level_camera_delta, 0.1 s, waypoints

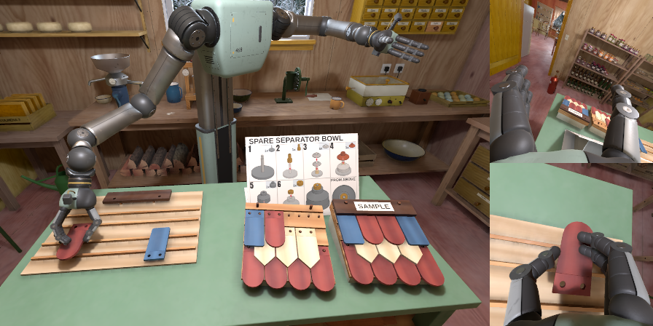R -498 576 491, 1 78 -63, -94 -22 -28, 28, tips 0 -26 144, 23 18 144, 0 19 144, -23 41 147. L 549 112 919, 20 7 -98, -93 -30 -21, 126, tips 0 76 145, 23 -74 147, 0 -74 147, -23 -74 147. Base. Camera 654, 0 54 84, 100 0 0

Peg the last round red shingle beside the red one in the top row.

R611453502500500499510t500497501i500509502m500507502r500487499 L501500500500500500500i500500500m500500500r500500500 B499499500
